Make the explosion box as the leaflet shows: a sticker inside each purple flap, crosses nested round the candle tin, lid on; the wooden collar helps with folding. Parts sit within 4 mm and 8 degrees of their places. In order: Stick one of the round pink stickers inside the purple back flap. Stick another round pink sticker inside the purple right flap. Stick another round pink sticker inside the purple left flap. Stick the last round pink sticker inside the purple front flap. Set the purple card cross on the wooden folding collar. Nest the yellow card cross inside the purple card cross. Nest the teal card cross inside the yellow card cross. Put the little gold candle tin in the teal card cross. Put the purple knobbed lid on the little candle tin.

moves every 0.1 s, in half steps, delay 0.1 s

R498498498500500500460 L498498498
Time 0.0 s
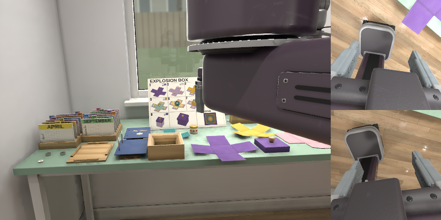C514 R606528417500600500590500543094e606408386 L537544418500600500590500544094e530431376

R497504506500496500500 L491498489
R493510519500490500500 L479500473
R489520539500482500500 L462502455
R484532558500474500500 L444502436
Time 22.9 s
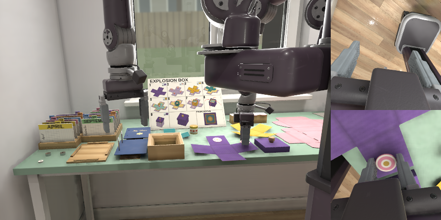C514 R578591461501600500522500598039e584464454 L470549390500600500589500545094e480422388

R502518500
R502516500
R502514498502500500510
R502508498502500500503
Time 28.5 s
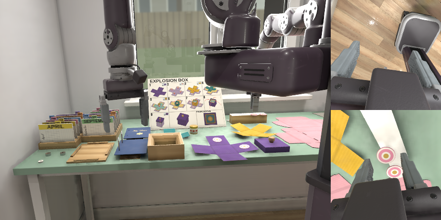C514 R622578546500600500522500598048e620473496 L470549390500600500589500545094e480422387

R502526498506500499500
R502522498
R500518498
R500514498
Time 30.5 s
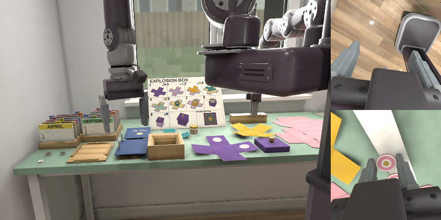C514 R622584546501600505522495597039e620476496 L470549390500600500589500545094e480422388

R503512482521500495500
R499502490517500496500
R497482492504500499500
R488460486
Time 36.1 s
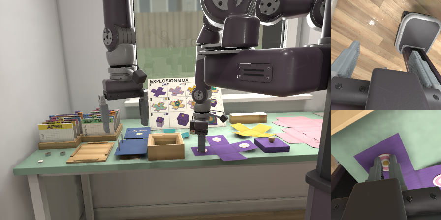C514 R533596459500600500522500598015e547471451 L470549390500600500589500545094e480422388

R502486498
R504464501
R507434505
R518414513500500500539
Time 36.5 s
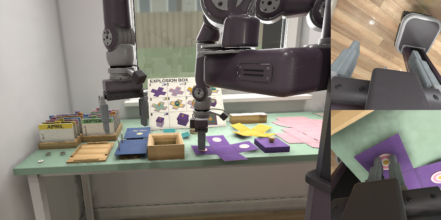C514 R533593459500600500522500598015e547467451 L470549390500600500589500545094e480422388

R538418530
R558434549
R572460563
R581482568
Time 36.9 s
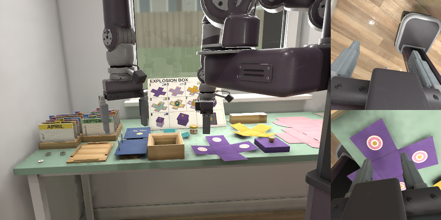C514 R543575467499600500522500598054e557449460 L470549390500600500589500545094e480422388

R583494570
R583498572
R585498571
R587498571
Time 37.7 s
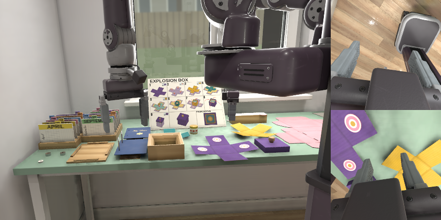C514 R576574497499600499522501598054e584449482 L470549390500600500589500545094e480422387

R585498573
R585500573
R585500573
R585498573
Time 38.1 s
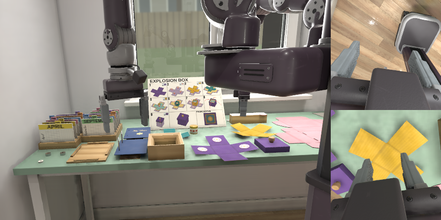C514 R595574513499600499522501598054e600451490 L470549390500600500589500545094e480422387

R585498573
R585498573
R585500573
R583500572
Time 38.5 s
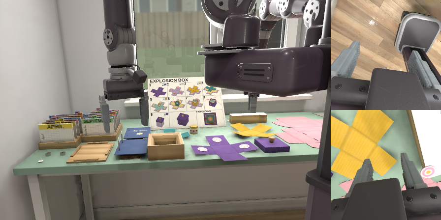C514 R613574529499600499522501598054e614457493 L471549390500600500589500545094e480422387

R581498570
R574500563
R552512544
R527520522
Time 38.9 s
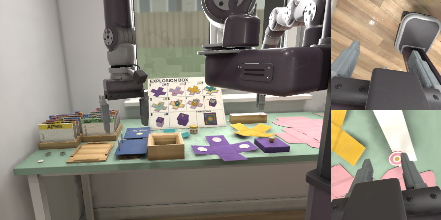C514 R631574545499600499522501598054e626471495 L471549390500600500589500545094e480422387

R511514508
hold
hold
hold
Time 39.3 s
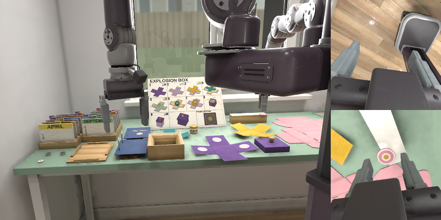C514 R634577547500600500522500598054e627474495 L471549390500600500589500545094e480422388

R502510498502500498493
R502522498504500499500
R503524496504500499500
R505522497504500499500
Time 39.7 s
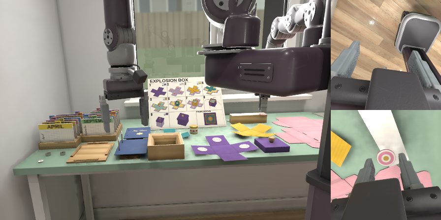C514 R634580547501600501522499598047e627475495 L471549390500600500589500545094e480422388

R502518498
R502512498502500500500
R500506498
hold
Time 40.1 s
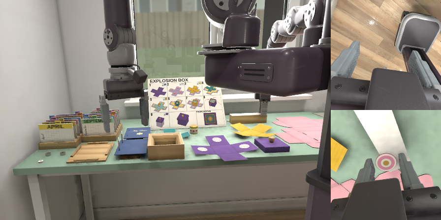C514 R634584547501600503522497598047e627479495 L471549390500600500589500545094e480422388

hold
R500502498500500500493
hold
R501502496500500500495
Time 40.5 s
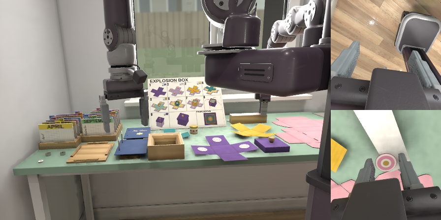C514 R634584547501600504522496597041e627479495 L470549390500600500589500545094e480422388

hold
R501502494500500500496
R500502484502500498500
R501502476506500499500
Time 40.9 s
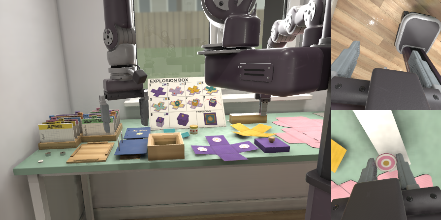C514 R634584547501600505522495597039e627478495 L470549390500600500589500545094e480422388

R501508480515498496500
R502508488523500495500
R499492492512500498500
R497472492
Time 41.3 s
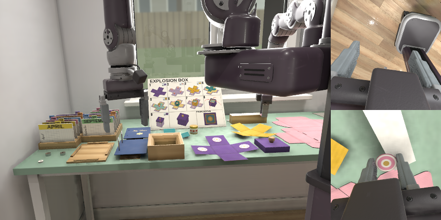C514 R634585544504599517522483596039e627471495 L470549390500600500589500545094e480422388

R485448478
R468442455498500500500
R453460433496500499500
R441484417494500501500
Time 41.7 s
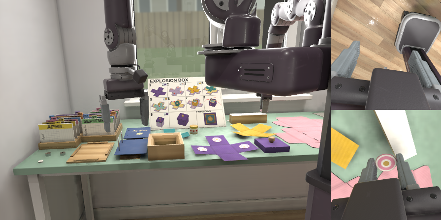C514 R631576538504598518521482596039e625459493 L471548390500600499589500545094e480422388

R438496412
R438498412494500501500
R434500408493500503500
R435500404493500503500
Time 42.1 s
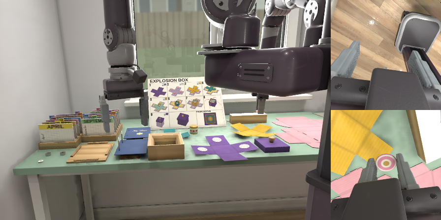C514 R618574521504599515521485597039e616452488 L470549390500600499589500545094e480422388

R437500404
R439500406496500501500
R438500408494500501500
R438502410493500503500
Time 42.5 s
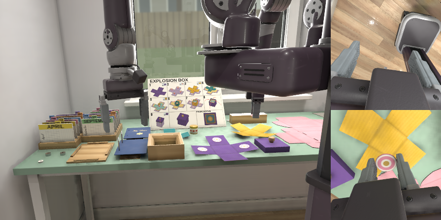C514 R603574501503599512522488597039e605451473 L470549390500600500589500545094e480422388

R438502410493500503500
R440500409493500503500
R440500409493498503500
R440500409
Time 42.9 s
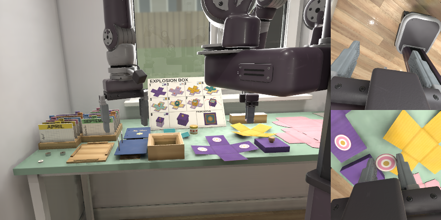C514 R588574479502600508522492597039e593450457 L470549390500600499589500545094e480422388

R440500411493500503500
R440500411493500503500
R438502410493500503500
R440502411493500503500
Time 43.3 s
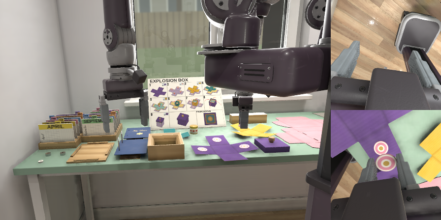C514 R575574462502600505522495597039e586449447 L470549390500600500589500545094e480422388

R442508411493500503500
R443518415493500503500
R457544433
R474568456
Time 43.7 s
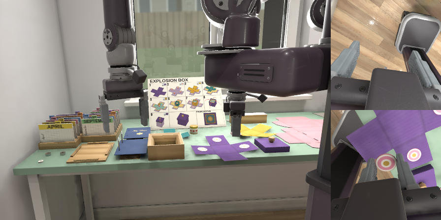C514 R561576443501600502522498598039e573450436 L470549390500600500589500545094e480422388

R489564476497500504500
R497546492
R500524498
hold
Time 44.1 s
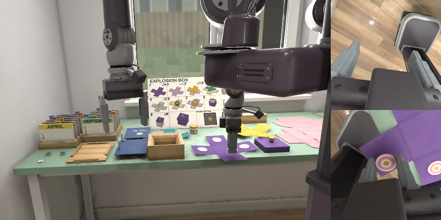C514 R557589437501600500522500598039e567463433 L470549390500600500589500545094e480422388

hold
R504512501
R504526503
R504528503
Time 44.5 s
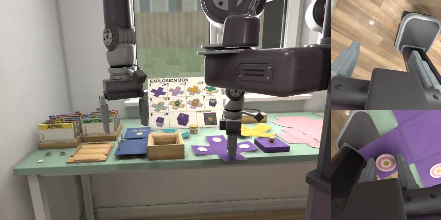C514 R558592437500600500522500598039e567467434 L470549390500600500589500545094e480422388

R502522500500500500510
R502512500500500500503
R500500500500500502506
R500490500
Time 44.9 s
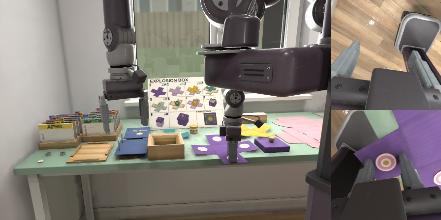C514 R558596438501600500522500598042e566470434 L470549390500600500589500545094e480422388

R502484498
R502482500
R502484500
R502490500
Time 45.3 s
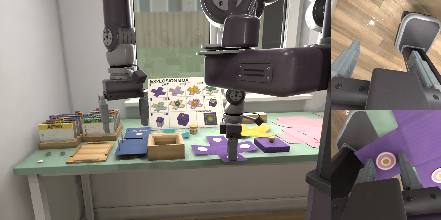C514 R558593438500600500522500598046e566466434 L470549390500600500589500545094e480422388

R502496498
hold
R502498500500500500469
R502498500
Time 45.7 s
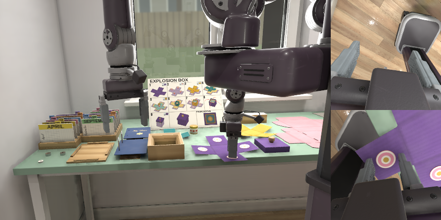C514 R558592438500600500522500598046e566466434 L470549390500600500589500545094e480422388

hold
hold
R502502498
R502512498
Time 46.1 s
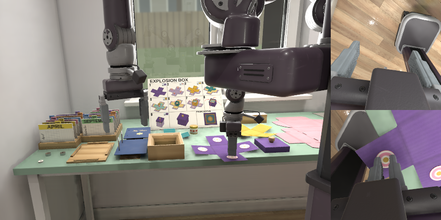C514 R558592438500600500522500598015e566466434 L470549390500600500589500545094e480422388

R502522500
R502522500
R502516500
R502508500
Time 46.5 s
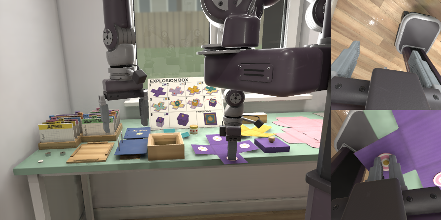C514 R558596438500600500522500598015e566470434 L470549390500600500589500545094e480422388

hold
hold
hold
R504492499
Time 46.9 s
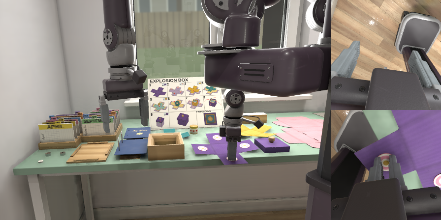C514 R558597438500600500522500598015e566470434 L470549390500600500589500545094e480422388

R504480499
R502474500
R502474500
R502482498
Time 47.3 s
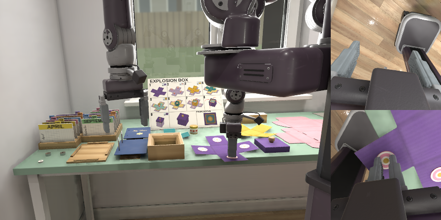C514 R558592438500600500522500598015e566467434 L470549390500600500589500545094e480422388

hold
hold
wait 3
R504500501
hold
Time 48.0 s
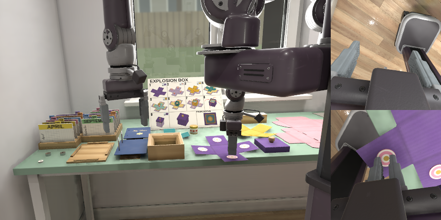C514 R558591438500600500522500598015e566465434 L470549390500600500589500545094e480422388

hold
hold
R502480500
R500458500500498500540
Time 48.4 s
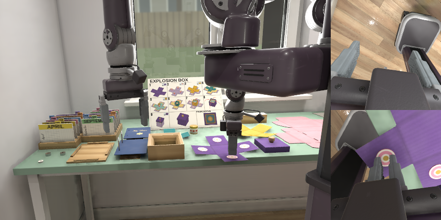C514 R558591438500600500522500598015e566465434 L470549390500600500589500545094e480422388

R487440508500496500540
R471432520500494500540
R455452530500488500540
R442480538500482498539
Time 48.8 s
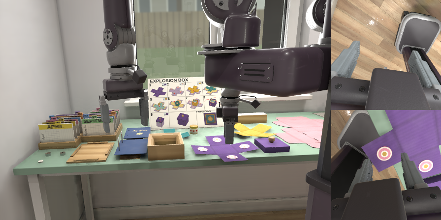C514 R553578441500600500518500598069e563453436 L470549390500600500589500545094e480422388

R442494540500480498500
R453496534500484500500
R462498527500488502500
R466498525500488502500
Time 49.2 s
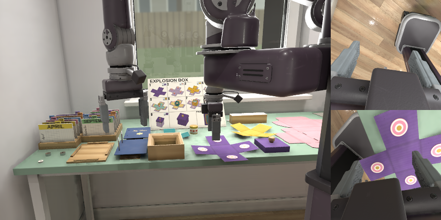C514 R542576449501600500505500600094e552450443 L470549390500600500589500545094e480422388

R466498524500488502500
R464508523500488500500
R458532528500488500500
R458550528500488502500
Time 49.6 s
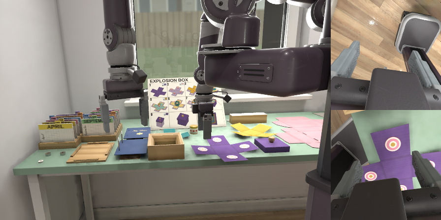C514 R532580455501600499494501600094e550456447 L470549390500600500589500545094e480422388

R475550517
R495538505
R504518501
Re481498503
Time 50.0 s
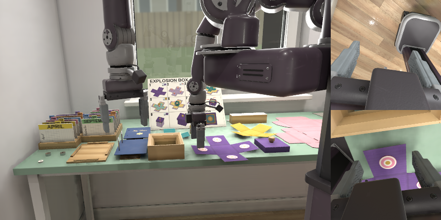C514 R529588457501600499491501600094e548464448 L470549390500600500589500545094e480422388

R502498498502500500500
hold
hold
R500510500
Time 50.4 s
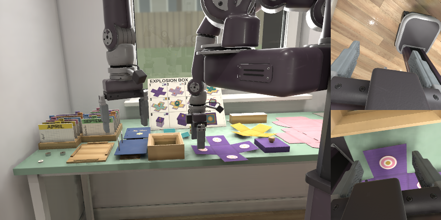C514 R529588457501600500491500600094e548465448 L470549390500600500589500545094e480422388

R500520498
R502524498
R502524498
R502522498
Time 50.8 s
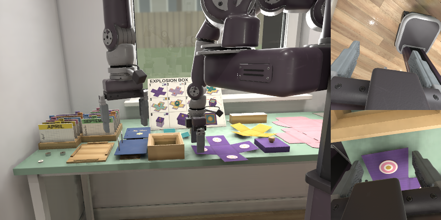C514 R528593457501600500491500600094e548469448 L470549390500600500589500545094e480422388

R502518498
R504510499
hold
hold
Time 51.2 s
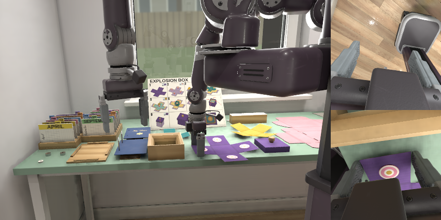C514 R529596457501600500491500600094e547473448 L470549390500600500589500545094e480422388

R502498500500500502491
hold
R502498498500500500500
R502498498500500500496
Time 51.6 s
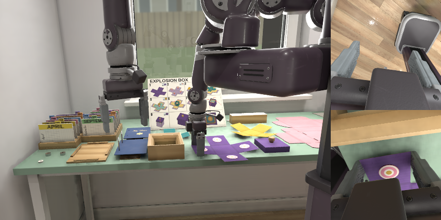C514 R529596457500600500491500600087e548473448 L470549390500600500589500545094e480422388

R502496500
R502482500
R502464498
R502438498
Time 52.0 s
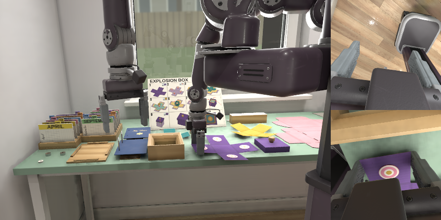C514 R529594457500600500491500600087e548471448 L470549390500600500589500545094e480422388

R502416500
R502404500
R502400498
R500402498
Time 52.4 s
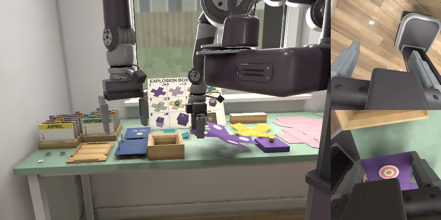C514 R529575457499600500491500600087e550455447 L470549390500600500589500545094e480422388

R502414500
R499444504500504498500
R497474506500508498500
R497492506
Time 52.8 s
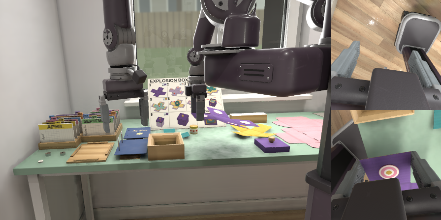C514 R528560457500600500493500600087e555440445 L470549390500600500589500545094e480422388

R500498502500502500500
hold
hold
B500501500
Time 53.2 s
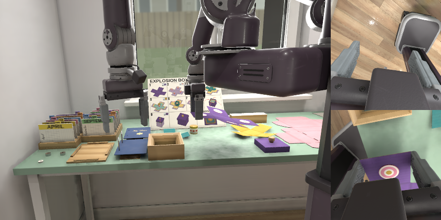C514 R528560458500600500495500600087e555440445 L470549390500600500589500545094e480422388

B503506500
B508517499
B513529499
B517539499
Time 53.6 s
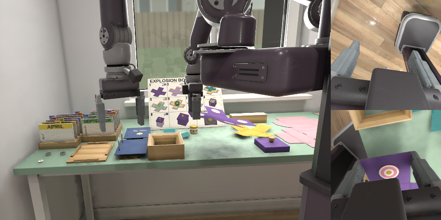C514 R524559458500600500495500600087e551440444 L466548390499600500589501545094e476422388

B521547498
B523553497
B524555498
B524555498
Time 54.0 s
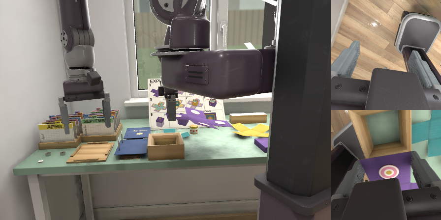C514 R499560457500600500496500600087e530440444 L441549390500600500590500544094e454422387

B523552498
B520546498
B516537498
B512527499
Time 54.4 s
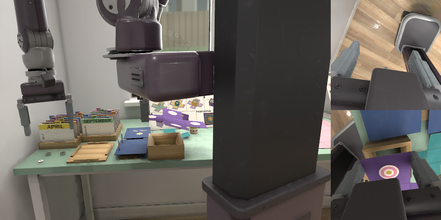C514 R475560456501600500497500600087e505439443 L417549389500600500590500544094e430422387

B507515500
hold
hold
hold
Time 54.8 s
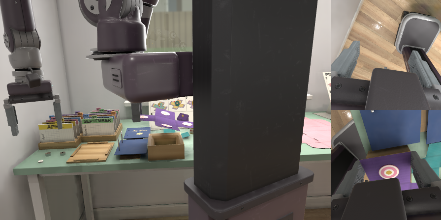C514 R470560456500600500497500600087e497439443 L411548389500600500590500544094e422421387

hold
hold
hold
hold
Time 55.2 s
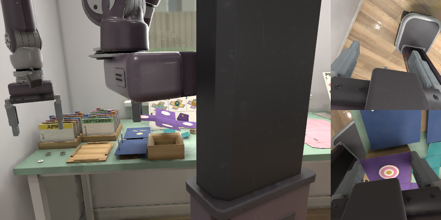C514 R470560456500600500497500600087e497440442 L411549389500600500590500544094e421422387

hold
hold
hold
R500518498
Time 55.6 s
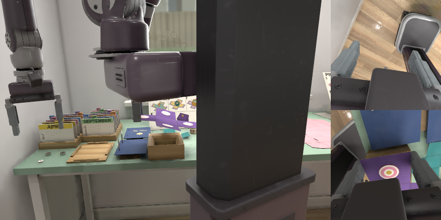C514 R470560456500600500497500600087e497439442 L412549389500600500590500544094e421422387

R500538498
R501552496
R501558496
R501554496
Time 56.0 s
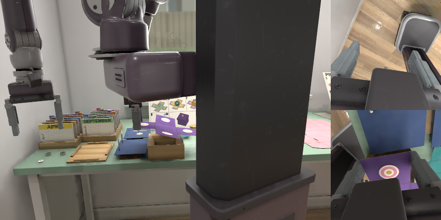C514 R470569456501600500497500600087e495446443 L412549389500600500590500544094e421422387

R502542496
R502522498
hold
hold
